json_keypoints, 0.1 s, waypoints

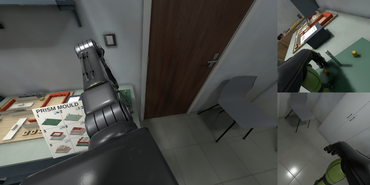R 329 -379 1211, 0 0 -100, 100 1 0, 96, tips 15 -12 123, 21 106 124, 4 106 125, -13 107 122, -28 104 102. L -11 675 833, -8 4 -100, 95 -30 -9, 46, tips 15 -12 123, 23 -73 125, 7 -73 125, -10 -40 66, -22 -39 59. Base. Head 66 43. Camera 53 76 1431, 30 67 -68, 91 -41 0
{"right": {"points": [328.4, -379.1, 1330.8, 270.9, -379.4, 1210.6, 386.9, -378.5, 1211.1], "thumb": [15.0, -12.1, 123.1], "index": [21.1, 105.7, 124.2], "middle": [4.0, 106.3, 125.3], "ring": [-12.5, 106.7, 121.6], "little": [-28.1, 104.4, 102.2]}, "left": {"points": [-1.1, 669.8, 952.3, 20.2, 665.2, 829.9, -42.1, 684.6, 835.9], "thumb": [15.2, -12.3, 123.4], "index": [23.3, -73.0, 125.3], "middle": [6.7, -72.6, 124.7], "ring": [-10.0, -40.2, 65.6], "little": [-21.7, -39.0, 59.2]}, "base": [0.0, 0.0, 0.000], "head": [1.150, 0.752]}

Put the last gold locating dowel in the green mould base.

{"right": {"points": [329.4, -378.4, 1331.0, 271.2, -378.4, 1211.0, 387.2, -378.4, 1210.9], "thumb": [14.9, -12.0, 123.1]}, "left": {"points": [0.3, 670.5, 949.9, 22.3, 664.6, 827.6, -40.5, 684.5, 833.2], "thumb": [14.3, -12.1, 124.2], "middle": [6.8, -72.5, 124.8], "ring": [-10.4, -40.6, 65.7], "little": [-21.6, -39.9, 58.8]}, "base": [0.1, -0.1, 0.000]}
